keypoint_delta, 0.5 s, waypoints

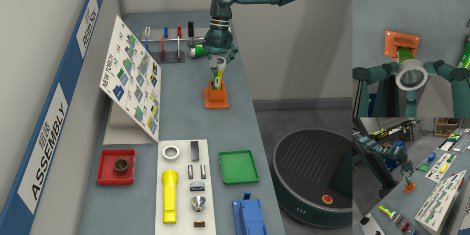R 125 704 957, 7 97 23, 29 -24 93, 51, tips 0 -34 152, 29 17 152, -29 17 152. Base. Camera 878, -2 72 70, 100 3 0

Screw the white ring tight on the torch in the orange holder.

R493501503506496515523501476t500521492i477487490m525483488 B500500500
